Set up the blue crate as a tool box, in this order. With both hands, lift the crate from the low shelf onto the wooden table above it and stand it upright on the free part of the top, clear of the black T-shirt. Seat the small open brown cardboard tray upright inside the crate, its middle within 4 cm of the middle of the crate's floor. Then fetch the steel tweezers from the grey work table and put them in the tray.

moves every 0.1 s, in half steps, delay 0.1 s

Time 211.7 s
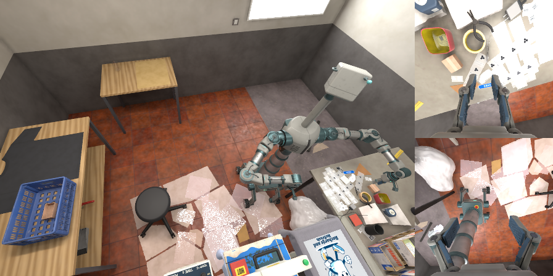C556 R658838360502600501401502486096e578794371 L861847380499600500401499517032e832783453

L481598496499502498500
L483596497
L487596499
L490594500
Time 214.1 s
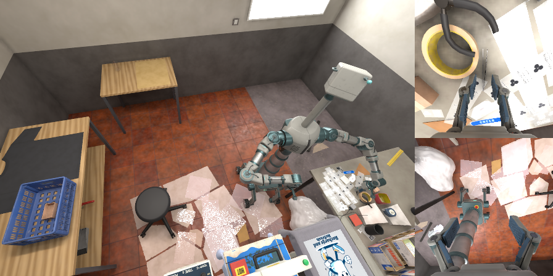C556 R658838360502600501401502486096e578794371 L857890378500600500402500517032e829799443

hold
hold
hold
hold
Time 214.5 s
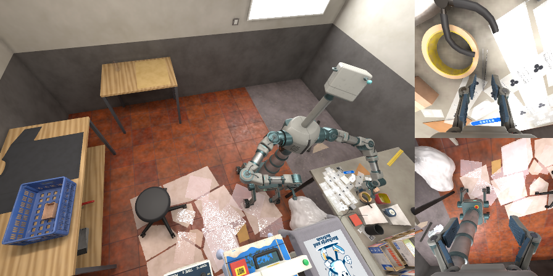C556 R658838360502600501401502486096e578794371 L857890378500600500402500517032e829799443

hold
hold
hold
hold
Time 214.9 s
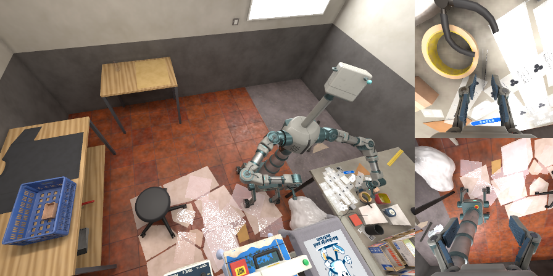C556 R658838360502600501401502486096e578794371 L857890378500600500402500517032e829799443

hold
L498498501
L498502501
L498506501
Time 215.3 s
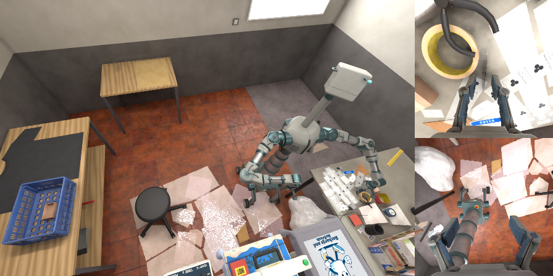C556 R658838360502600501401502486096e578794371 L857890378500600500402500517032e829799443

L498506501
L498506501
L498506504
L498506504
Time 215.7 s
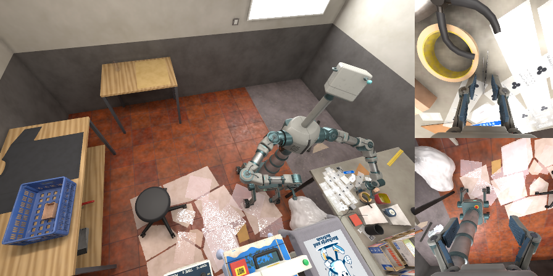C556 R658838360502600501401502486096e578794371 L857893378500600500402500517032e829800442

L498506501
L498496501
hold
hold
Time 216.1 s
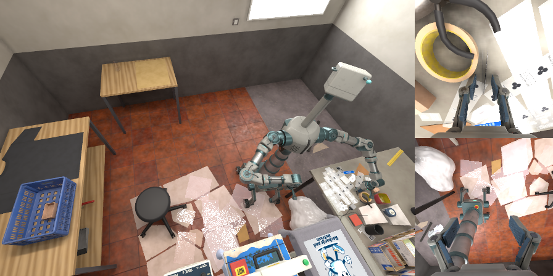C556 R658838361502600501401502486096e578794371 L857893378500600500402500517032e829800442

hold
hold
hold
L498494501
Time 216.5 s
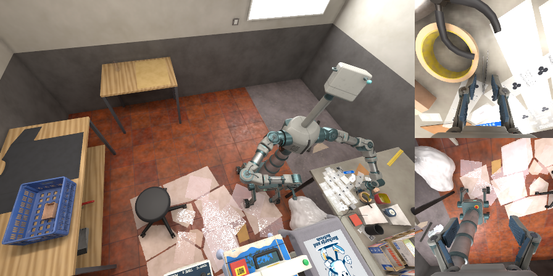C556 R658838361502600501401502486096e578794371 L857893378500600500402500517032e829800442

L498492501500500500468
hold
hold
hold
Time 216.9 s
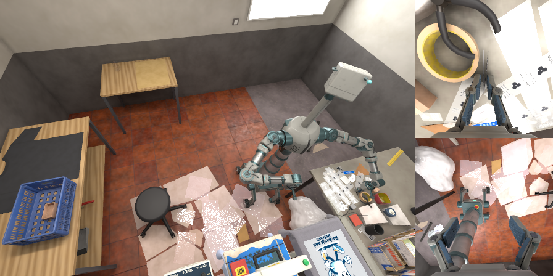C556 R658838360502600501401502486096e578794371 L857893378500600500402500517006e829800442

hold
hold
hold
hold
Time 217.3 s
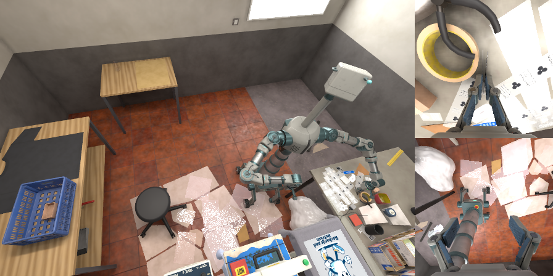C556 R658838360502600501401502486096e578794371 L857893378500600500402500517005e829800442

hold
hold
hold
hold
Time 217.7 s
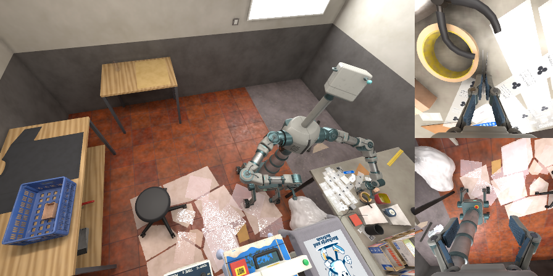C556 R658838360502600501401502486096e578794371 L857893378500600500402500517005e829800442

hold
hold
L497474502
L497448502499500498500
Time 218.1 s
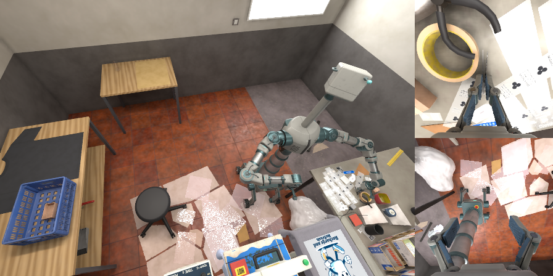C556 R658838360502600501401502486096e578794371 L857892378500600500402500517005e829800442

L499422498499506498500
L500408493500514500500
L502406484501524502500
L503412479501530502500
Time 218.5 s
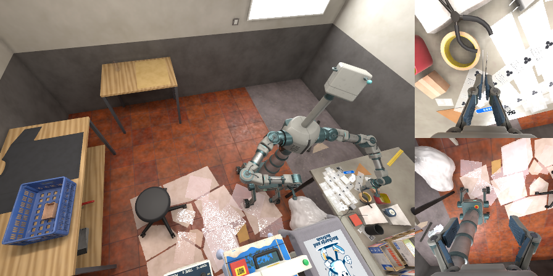C556 R658838361501600501401502486096e578794371 L857876377501600500403501524005e830793447

L504418478501534502500
L503420479500536500500
L503422479500536500500
L503422479500536500500
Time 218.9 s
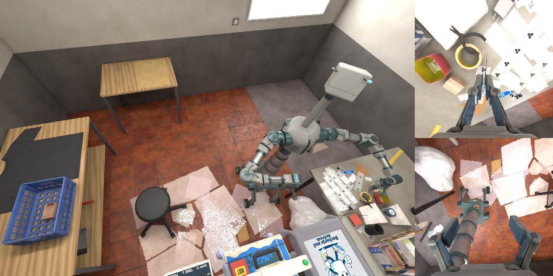C556 R658838360501600501401502486096e578794371 L858859372501600500413501548005e831790446

L501422477501536502500
L503422479500534500500
L503426479500534500500
L502430482500532500500
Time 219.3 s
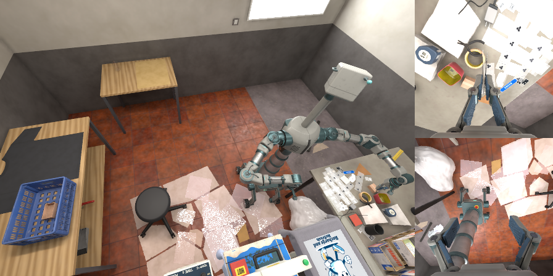C556 R658838360501600501401502486096e578794371 L860843368500600499428501570005e831788443

L501446487500524500500
L499462491500516500500
L498480497
hold
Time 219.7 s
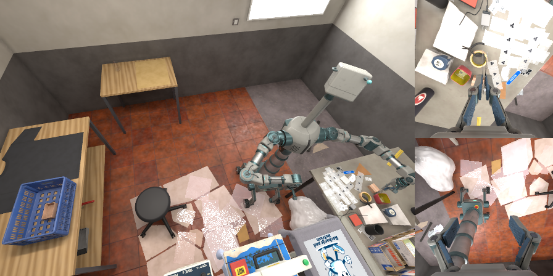C556 R658838360502600501401502486096e578794371 L860833365500600500441500580005e830787438

L498496501
hold
hold
hold
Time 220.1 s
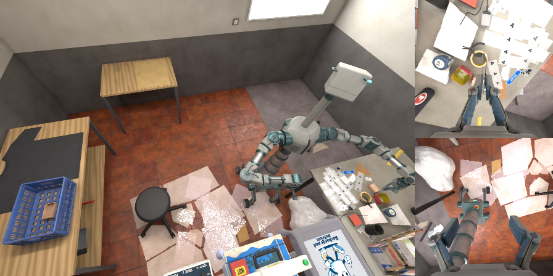C556 R658838360502600501401502486096e578794371 L860833364500600500441500580005e830787438

hold
hold
hold
hold
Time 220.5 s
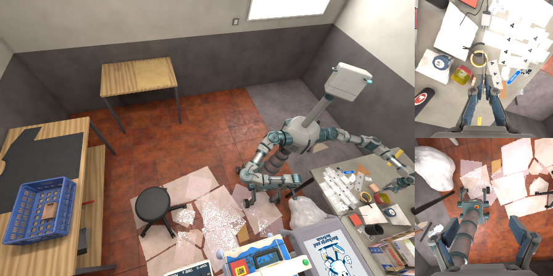C556 R658838360502600501401502486096e578794371 L860833364500600500441500580005e830787438

hold
hold
hold
hold
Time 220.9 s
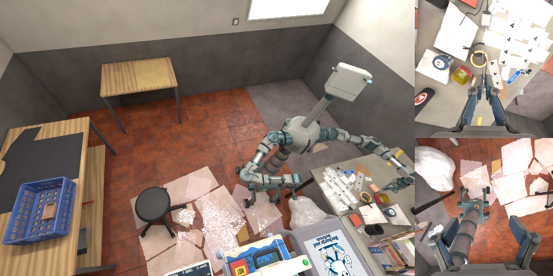C556 R658838360502600501401502486096e578794371 L860833364500600500441500580005e830787438

hold
hold
hold
hold
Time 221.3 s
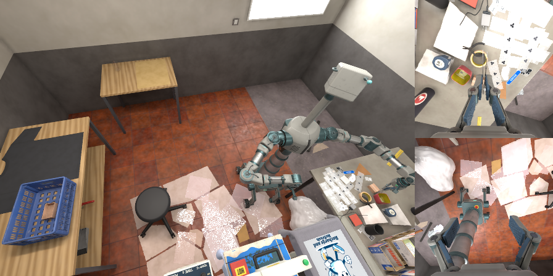C556 R658838360502600501401502486096e578794371 L860833364500600500441500580005e830787438

hold
hold
hold
hold
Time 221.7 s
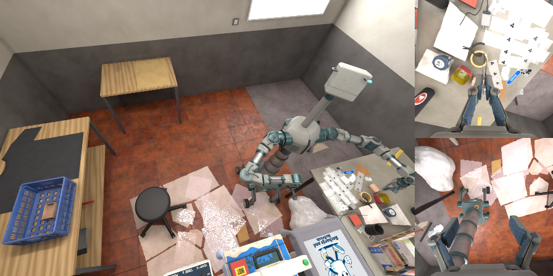C556 R658838360502600501401502486096e578794371 L860833364500600500440500580005e830787438

hold
hold
hold
hold
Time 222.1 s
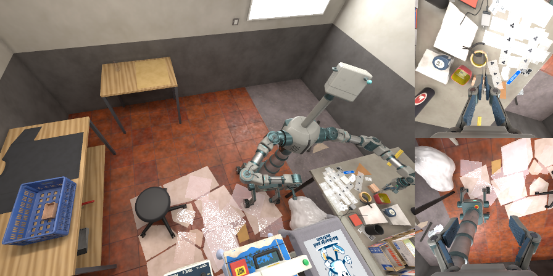C556 R658838360502600501401502486096e578794371 L860833364500600500440500580005e830787438

hold
hold
hold
hold
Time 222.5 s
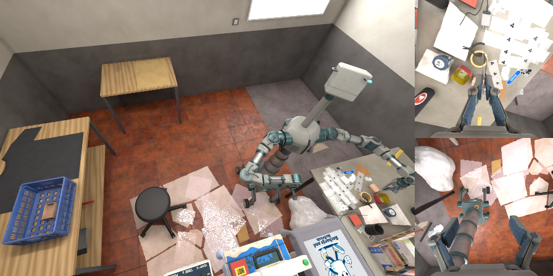C556 R658838360502600501401502486096e578794371 L860833364500600500441500580005e830787438

B500499499
B500495498
B501491495
B501486493
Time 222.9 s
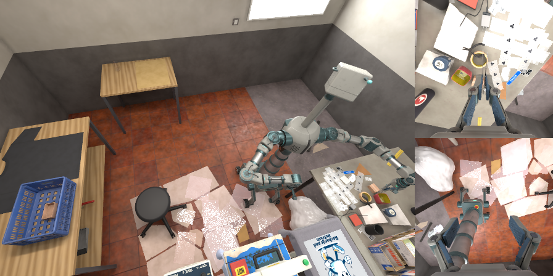C556 R657837361501600501401501486096e577794372 L859833364500600500441500581005e829787437

B501482490
B501478488
B502474486
B502470484
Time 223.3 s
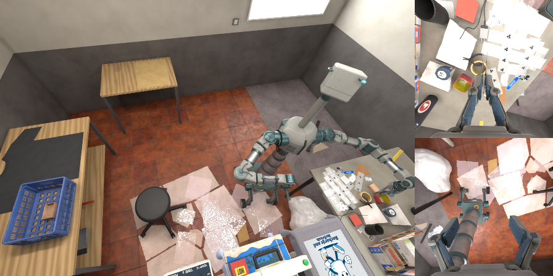C556 R645838360501600501401501490096e567794374 L848833356500600500443500583005e822787432

B502466481
B502463479
B502459478
B502455475
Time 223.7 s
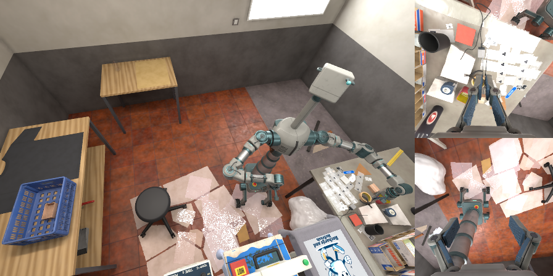C556 R625838360502600501400502496096e549794378 L827833345500600500448500586005e806787422

B502451473
B502448472
B502445470
B502443468
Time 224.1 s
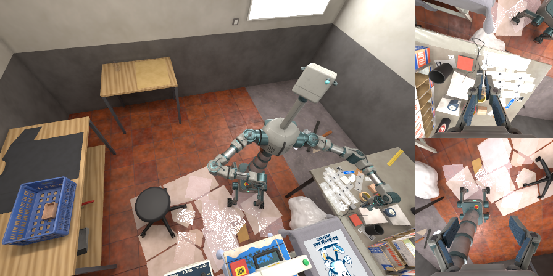C556 R597838362502600500400502504096e523794386 L797833330500600500456500590005e783787410

B502440467
B503437466
B503434464
B502432463
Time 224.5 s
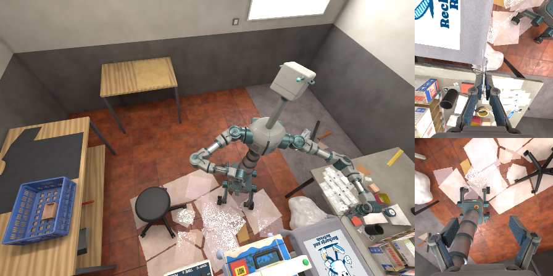C556 R562838368502600500401502514096e492794399 L758833316500600500465500594005e753787397

B502430462
B502429461
B502428460
B503427459
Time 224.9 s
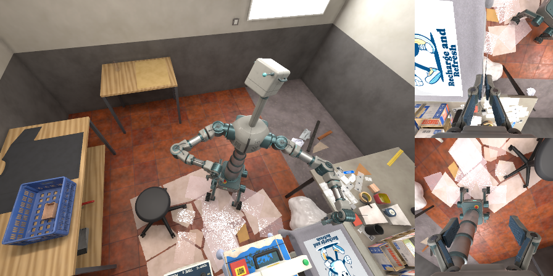C556 R523838379502600500403502525096e457794418 L711833305500600500476500597005e716787385

B503425459
B502424459
B502424458
B502424458
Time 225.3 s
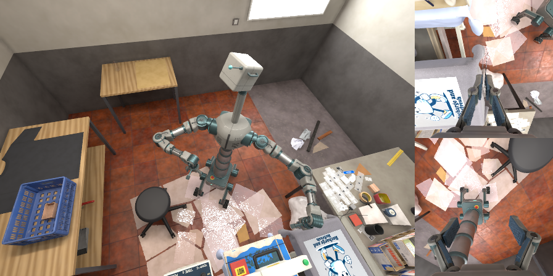C556 R483838395502600500407502537096e423794442 L660833298500600500488500599005e676787378

B502423458
B502424458
B503425459
B503426459
